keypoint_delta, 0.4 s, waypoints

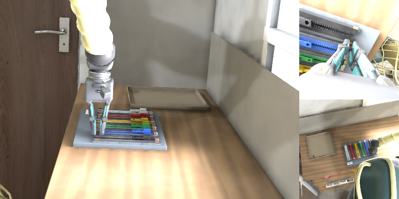R -123 468 1414, 1 100 1, -100 1 -6, 11. Base. Camera 509, 2 26 97, 100 -6 0

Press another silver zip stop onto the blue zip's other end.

R501500502514501498484501496 B500500500
